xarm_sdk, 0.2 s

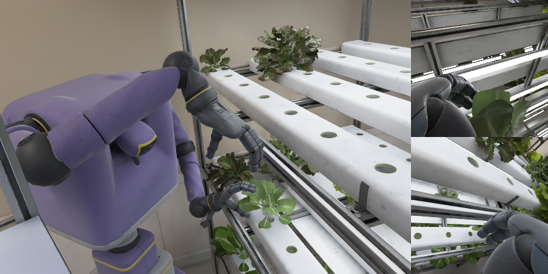R 568 -135 1251, -5 -4 -100, 100 -3 -5, 83, tips 17 -11 104, 26 92 107, 7 92 107. L 468 158 925, 97 17 -19, -18 -5 -98, 83, tips 18 17 101, 26 -91 107, 7 -91 107. Camera 836 -659 1565, -48 78 -41, 87 48 -11
right.set_servo_cartesian([567.5, -135.4, 1250.6, -177.3, 2.5, 88.4])
right.set_gripper_position(850)
right.move_thumb(16.7, -10.8, 104.2)
right.move_index(26.3, 91.7, 106.6)
right.move_middle(7.2, 91.7, 106.6)
left.set_servo_cartesian([467.7, 157.6, 924.8, -100.9, -1.0, -79.8])
left.set_gripper_position(850)
left.move_thumb(18.1, 16.6, 100.9)
left.move_index(26.3, -90.7, 106.6)
left.move_middle(7.2, -90.7, 106.6)

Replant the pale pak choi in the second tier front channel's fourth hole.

right.set_servo_cartesian([567.6, -135.5, 1250.6, -177.3, 2.5, 88.4])
left.set_servo_cartesian([467.7, 157.5, 919.5, -100.9, -1.0, -79.9])
left.set_gripper_position(795)
left.move_thumb(17.2, 12.2, 102.2)
left.move_index(26.3, -84.5, 108.0)
left.move_middle(7.2, -87.5, 107.0)
